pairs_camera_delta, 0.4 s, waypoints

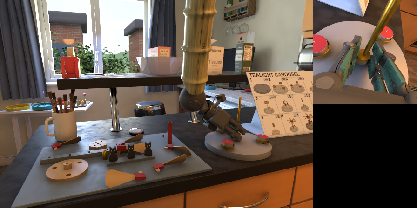R 295 104 729, 77 52 36, 30 20 -93, 24. Base. Camera 311, 0 -98 -21

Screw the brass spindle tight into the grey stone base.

position x=+4 y=+1 z=+0 rotation rx=+0.5 ry=+23.7 rz=+4.9 grip=-24 | base forward=+0 left=+0 turn_left=+0.0
